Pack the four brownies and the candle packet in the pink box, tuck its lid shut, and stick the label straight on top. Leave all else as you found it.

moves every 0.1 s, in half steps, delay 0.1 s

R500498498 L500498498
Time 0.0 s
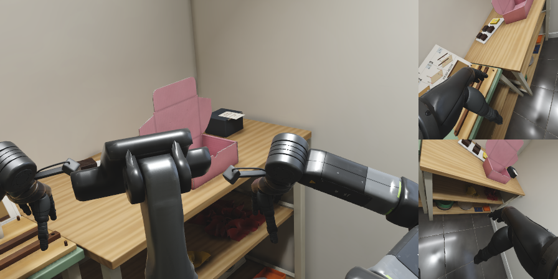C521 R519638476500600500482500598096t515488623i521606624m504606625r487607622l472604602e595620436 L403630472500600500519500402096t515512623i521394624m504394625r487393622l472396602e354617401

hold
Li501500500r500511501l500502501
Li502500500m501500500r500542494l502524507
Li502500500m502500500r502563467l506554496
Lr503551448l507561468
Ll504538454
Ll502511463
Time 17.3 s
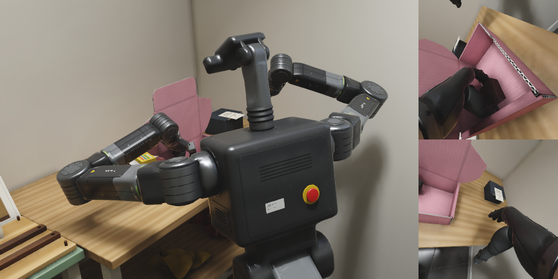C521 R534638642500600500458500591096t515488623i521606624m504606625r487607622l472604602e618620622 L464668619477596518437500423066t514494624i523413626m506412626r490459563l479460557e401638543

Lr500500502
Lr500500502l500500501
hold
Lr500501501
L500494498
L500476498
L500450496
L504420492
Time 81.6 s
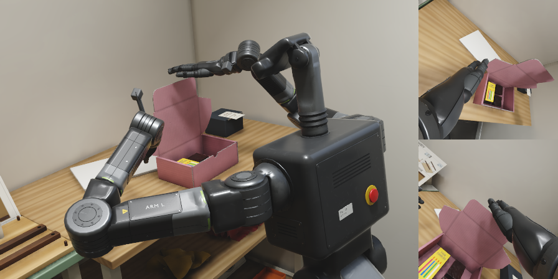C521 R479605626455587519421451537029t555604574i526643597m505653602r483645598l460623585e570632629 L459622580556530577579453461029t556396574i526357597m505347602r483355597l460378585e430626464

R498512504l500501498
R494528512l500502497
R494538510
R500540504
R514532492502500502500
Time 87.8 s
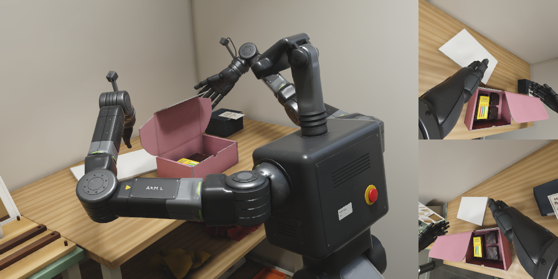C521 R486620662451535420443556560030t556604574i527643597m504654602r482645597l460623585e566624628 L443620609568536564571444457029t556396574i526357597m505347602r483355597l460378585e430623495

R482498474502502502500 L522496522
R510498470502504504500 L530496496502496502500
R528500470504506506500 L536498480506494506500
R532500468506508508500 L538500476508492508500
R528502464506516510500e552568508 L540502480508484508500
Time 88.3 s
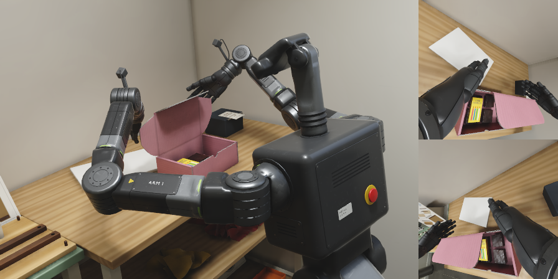C521 R483620655447536423444552564030t556604574i527643597m504654602r482645597l460623585e569635628 L450620614565536567574447458029t556396574i526357597m505347602r483355597l460378585e430623498

R524502458504526510500 L544504486506474506500
R516502456500532508500 L546502494506468504500e502486506
R504500458498534506500l500499501 L544500502506464500500e506486524
R494500454496534504500 L544500512506464498500l500501501e512488544
R486502452496536504500l501498503 L544500522506464496500l500501502
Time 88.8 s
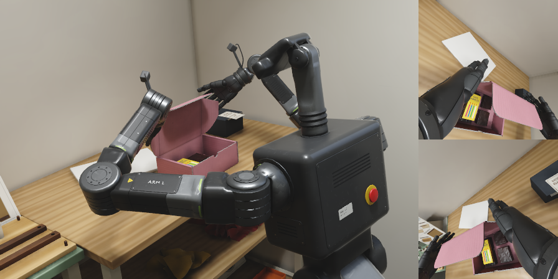C521 R487621647428535439458547577030t556604574i527643597m504654602r482645597l460624583e580648628 L458621612545535582584452474029t556396574i526357597m505347602r483355597l460376584e430621498

R480502450496532506500l501498503 L544500530506466498500l500501502
R472504446498528508500 L546504536506470500500e532512586
R486508452504520516500l500499501 L544510522512478508500e528536568
R508514462514508524500 L540518498520490518500e516554534
R524520466520500528500t502499501l499499501 L540522482524498526500t499500501l500502502e506562510
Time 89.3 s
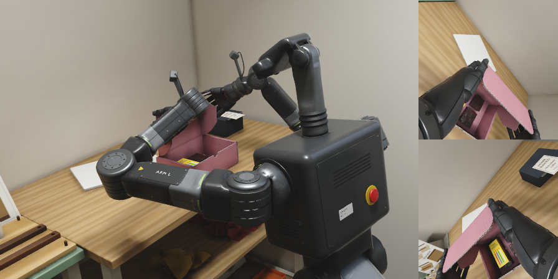C521 R482622636412529462478545586030t556604574i527643597m504653602r482645597l461624585e581656625 L468622619519530593589455496029t556396574i526357597m505347602r483355597l460376584e437622515

R528526466522498530500l499498502 L540528480524502528500e508568506
R524530468522498530500r500500501 L538530482524502530500t499500501e510572504
R522532470524498530500t499500501 L536534482524502530500e514576500
R520534472524498530500l499497503 L534536484522500528500e516576498
R518536474522498528500t498500501r500501499 L530538486522500528500e518576494
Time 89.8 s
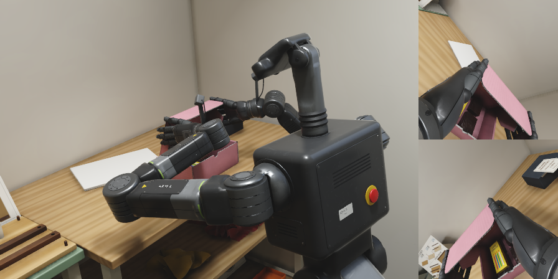C521 R490628630406512467470519593030t557604574i527643597m504653602r482646597l461624584e597674616 L475628613513512598597481489029t556396574i526357597m505347602r483355597l460376584e438639515

R514534478520498524500t498500501r501500500l499497503 L526536490520502524500e518568492
R508526484514500520500t498500502 L522528494516502520500e516554492
R502516488508500512500t498500502r500501499 L516518498508500512500t499500501l499502502e512532498
R498508492r500500499 Ll499503503
Rt499500501 Lt500501502
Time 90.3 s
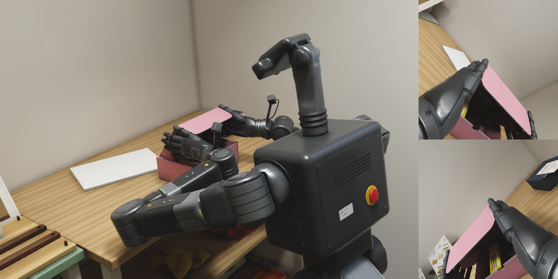C521 R494635626405499468468498595029t556604574i527643597m504653602r483646596l460622585e607686604 L480634609512499599599501488029t555396574i526357597m505347602r483355597l460377584e441654512

Rt500499501r500499501 Lt501501502
Rr500499501
Lt501501501
Rt498500502 Lt500501501
hold
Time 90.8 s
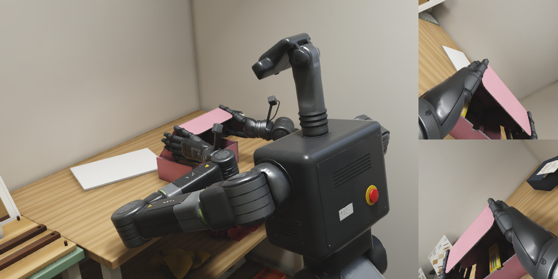C521 R494635626405499468468498595030t556604574i527643597m504653602r483645597l460622585e607686604 L480634609512498599599501488029t556396574i526357597m505347602r483355597l460377585e441654512

hold
Lt500500501
Rt499499501 Lt499500501
R494502496500498498500t500499501r499499501 Ll500501502
R498502496504492496500t499500501 L506502502t499500501e504508502
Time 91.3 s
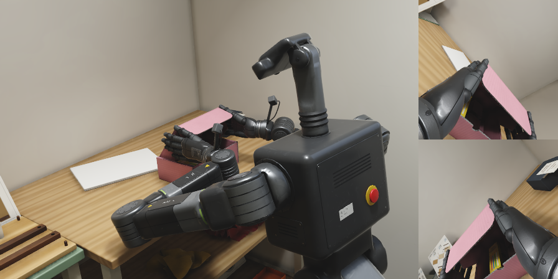C521 R494635626405499468468498595029t555604574i527643597m504653602r483645597l460622585e608686604 L480634609512498599599501488029t556396574i526357597m505347602r483355597l460378585e441654512

R504504498510486492500t499500502l500499502 L504500496496502498500e506514498
R510506500516480488500t499500502r500499502 L500496488496502496500l500504504e504516492
R514506504520474486500l500499501 L498492482494500496500t501501501l500505505e502514490
R518506506520472484500t501499501m500501498l500497503 L494490478494500496500t501500500l500504503e500510488
R518504508518474486500t498500501l500501498 L496488476494502498500t501500499l500501500e496506486
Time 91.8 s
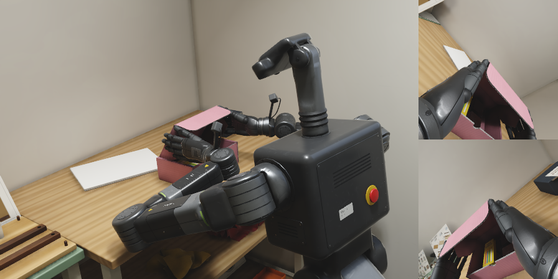C521 R497637626411510455454491589030t554604575i527644596m504654602r482646597l460622587e618673613 L480634607513501599599499487029t555396575i526357597m505347602r483355597l460379588e442657510

R514502506514482490500t501499500m500499500r500498502 L494484476490504502500t501500499l500499498e494504484
R508498502508490494500r500500499 L494476476486508506500t498499499l499496496e494502482
Rt502500499i500499501 L494468472480512514500t501500500l500497498e486488480
R502496498502498500500 L494462470476516518500t499500500l500498498
Ri500499502 L494458472474516520500t501500500
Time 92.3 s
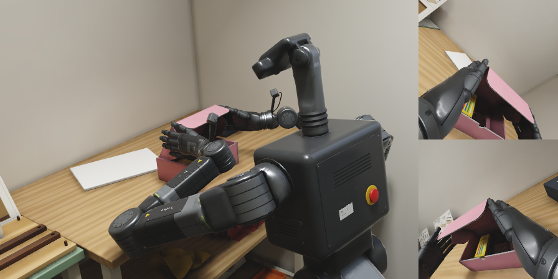C521 R500638627419521445442487580030t555603575i527644596m504653601r482644598l460622585e625659619 L479630601518513597598502481029t555396574i526357597m505347602r483355597l460377585e440656506

R500498496500500500500t500500499i500499502 L494462474474516522500t499500500
Rt501500499 L496470480472518522500
Rt500500499i500499501 L498474484472518522500
L498480488474518522500e484442484
Ri500499501 L498484490474518522500e488444486
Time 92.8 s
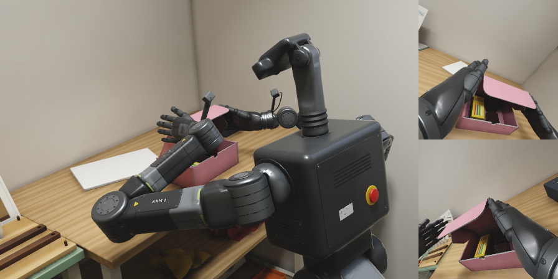C521 R500638627419521445442486580030t556604574i527645596m504653601r482645597l460623585e625659619 L478622595528541587592514464029t555396574i526357597m505347602r483355597l460377585e433641501

Ri500498502 L500488492472516520500
Ri500497503m500499502 L500488496472516522500
R500498498 L502492500474518522500
Ri500497503m500500501 L502494500474518522500
Ri499498503 L502496500472516520500
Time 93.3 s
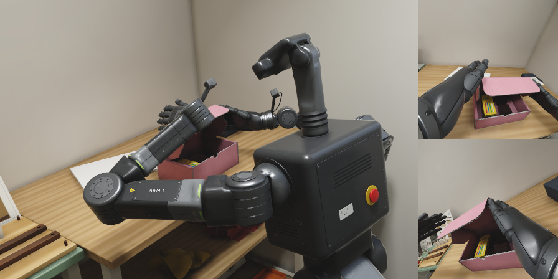C521 R500638627419521445442486580029t555604574i527644596m504653602r482645597l460623585e625659619 L478621594529567569582520446029t555396574i526357597m505347602r483355597l460377585e431628500

Ri499498503 L504498502472516522500
L506500504474518522500
L506502506474518522500
Ri499498502 L508504508474516520500
L514510512474516522500e516464534
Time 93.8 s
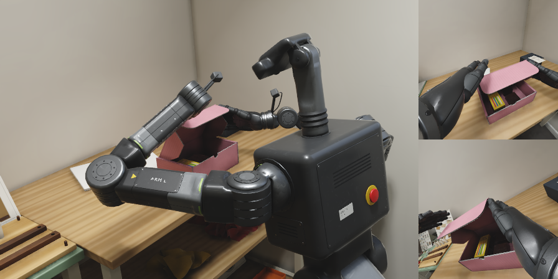C521 R500638627419521445442486580030t555604574i527644597m504653602r482645597l460623585e625659619 L479622594523586545567519429029t555396574i526357597m505347602r483355597l460377585e433619505

L524520520474516522500e522460542
L530526528474516522500e526466550
R502496498498504500500 L530530522480512516500e524480544
R504490498494508500500 L526530508488508510500
R508484498492512500500 L524530490
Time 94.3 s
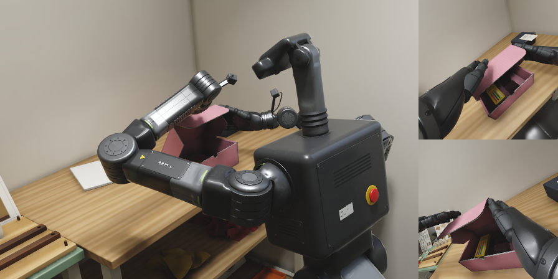C521 R500638627419521446442487581029t555604574i527643597m504653602r482645597l460623585e626659619 L485628599511597521553512416029t555396574i526357597m505347602r483355597l460377585e438611516

R514478500492514498500 L524532480i501501502l500501501
R528470498502510492500i501501499 L518524482i501501502
R544460492514504484500 L510512490
R552458486522498480500i501501498 L504504496l500501502
R552460482526492476500i500501499
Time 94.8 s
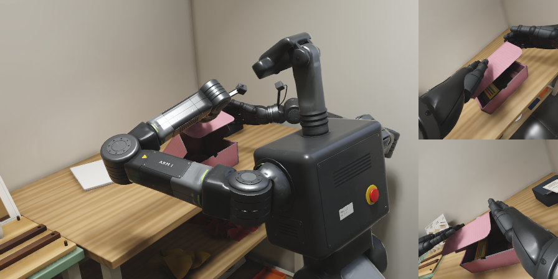C521 R508631627416528454449489585029t555604574i527643598m504653602r482645597l460623585e634650619 L490635597509598520552512416030t555396574i527355596m505347602r483355597l460377584e439613518

R544466480528488476500
R538474480528486476500
R530482480528486476500 Ll500500501
R526484480528484476500
R522488480528482478500
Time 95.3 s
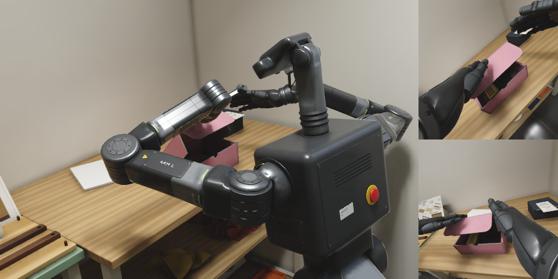C521 R518626623429554456439482577030t555604574i527644597m504653602r482645597l460623585e638640619 L490635597509598519552512416030t555396574i527356596m505347602r483355597l460376584e439613518

R518492480526482478500 Ll500502502
R516494478526484478500 Ll500501501
R514494478528484478500 Ll500501501
R512496476528482478500 Ll500500499
R510498476526482478500
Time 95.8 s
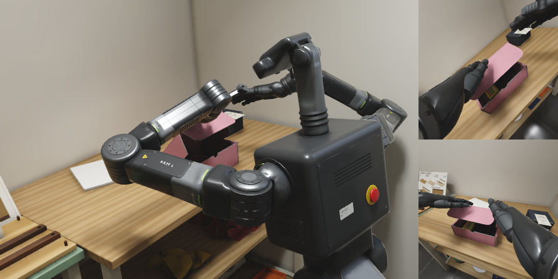C521 R524625619449577463424479561030t555604574i527644597m504653602r482645597l460623585e634636623 L490635597508598519552512415029t555396574i527357597m505347602r483355597l460378587e439613518

R506500474526482476500 Ll500499498
R502502470528484476500 Ll500499498
R492508464528484478500 Ll500499497
R482514460526482478500 Ll500499497
R478514464520486482500 Ll500498496
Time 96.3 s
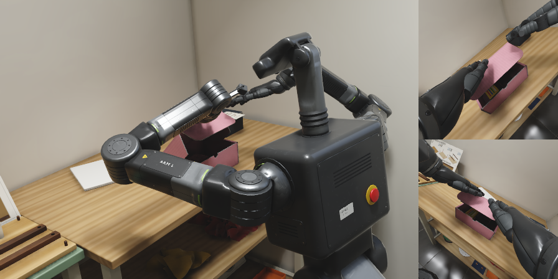C521 R526627612472593478411483543030t555604574i527644597m504653602r482645597l460623585e622633628 L490635597508598519552512415029t555396574i527357597m505347602r483355597l461379587e439613518

R480512472516490486500 Ll499498495
R488506482510494492500 Ll499497494
Li500499499l499497494
Ll500499500
Li499500500l500500501
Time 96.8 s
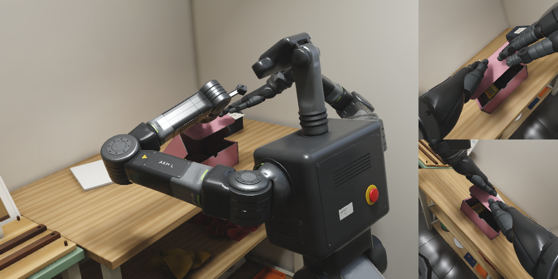C521 R522630607484598488407489534030t555604574i527644597m504653602r482645597l460623585e611631631 L490635597509598519552512415030t555396574i527356596m505347602r483355597l460376582e439613518

Ll500502504
Li500501501l500502503
hold
Ll500500499
Li500501500l501500500
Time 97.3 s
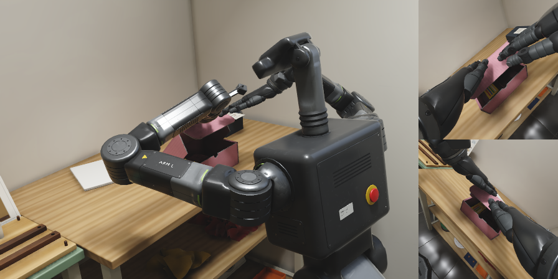C521 R522630607484598488407489534030t555604574i527644597m504653602r482645597l460623585e611631631 L490635597509598519552512415030t555396574i526356596m505347602r483355597l460376584e439613518

Ll500500499
R500498496 L498498496l500501501
R498498494 L498498494i501500500
hold
hold
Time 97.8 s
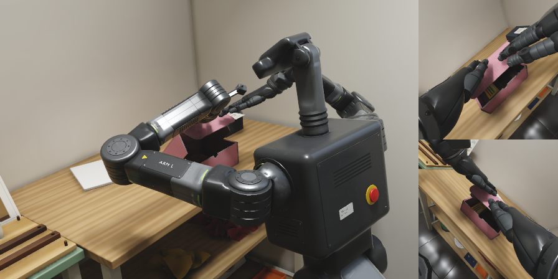C521 R522630607484598487407489534030t555604574i527644597m504653602r482645597l460623585e611631632 L490635596509598519552512415030t555396574i527356595m505347602r483355597l460377584e439613518

hold
R498514496 L498500496498500500500l500501501
R496530494500502500500 L498504492i500501501
R496540496 L502506490i499502502
R496542498 L506508490l500501502
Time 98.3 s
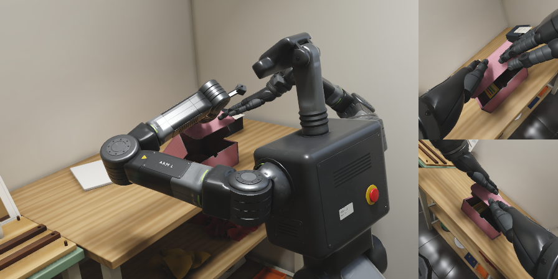C521 R522633606484598488407489535030t555604574i527644597m504653602r482645597l460623585e612633631 L489635596509598518552511415030t555396574i528356595m505347602r483355597l460377584e439613518

R494542502m500501499 L508510490i499501501
R490542504 L510514488
R488544506m500500499 L512520488l500500501
R490544506m500499500 L514526486i500500501
R496542500m499500499 L516532484l500501502
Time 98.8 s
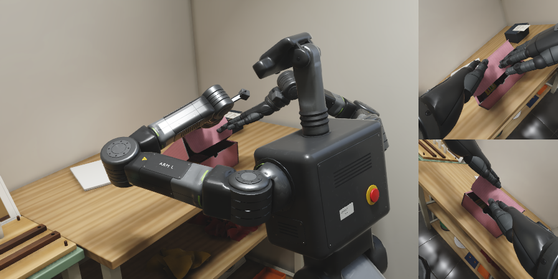C521 R520645607483598488407488535030t555604574i527644597m505654602r482645597l460623585e615639629 L492639594509598518552511415030t555396574i527356595m505347602r483355597l460376585e438615518

R504540494 L518534482i500502503l500502502
R514538490 L516534484i500502502l499501500
R524530486e540500488 L514532486i500502502e498512500
R532512484 L512524488
R536498482 L506514492l500501501
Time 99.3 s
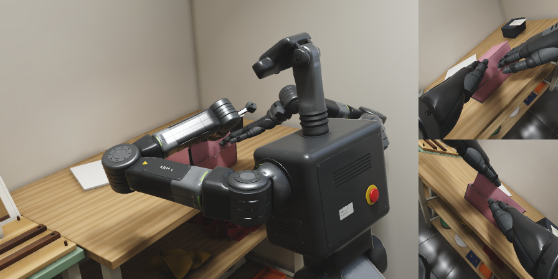C521 R522655606483598488407488535030t555604574i527644597m504653602r482645597l460623585e622642627 L496648590509598518552511415030t555396574i527357597m505346601r483354597l460378585e438619519

R524492488m500500501 L504506494i500501502
R510496494
Lm500502502r499501501
Li499500500l501501501
Lm499502502l501501501
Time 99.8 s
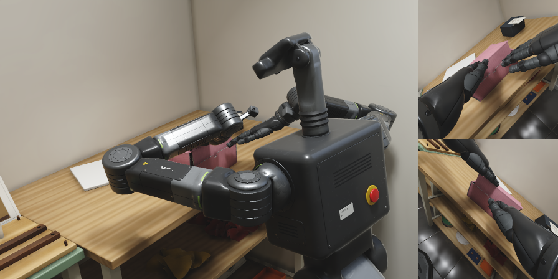C521 R527655604483598488407489535030t555604574i527644597m504654602r482645597l460623585e628640625 L497650590509598519552511415030t555396574i527357598m505346601r482354596l460378586e438620519

Lr500502501l501501501
Lm499502503r500502502
Li501500500m500502503l500501502
R502494498 L500502496r500502502
R514482506 L502516496m500502502l500500501
R526470518500500502500 L504528496r500502502l500499499
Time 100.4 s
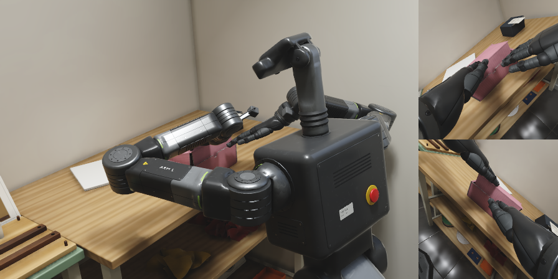C521 R527655604483598487407489535030t555604574i527644597m504653602r482645597l460623585e628640625 L497650589509598518552511415030t555396574i527356597m504346602r482355597l460378587e438620519

R530460542502502506500 L504534496r500501501
R524454566506504508500 L504534496l500499498
R506462586512508512500 L502532496r500501502
R488472596514510516500 L502528496r500501502
R480480598516512518500 L500516496
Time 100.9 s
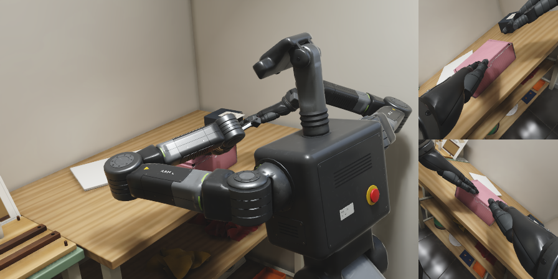C521 R533646618477597492409481537030t555604574i527644597m504653602r482645597l460623585e638634621 L498658589508598519552512415030t555396574i527356597m504347602r482355597l460377585e439625519

R480480592516512518500 L500504496500502498500
R484484572512510514500
R488488548508506510500
R494494522 L500500498
R498496506
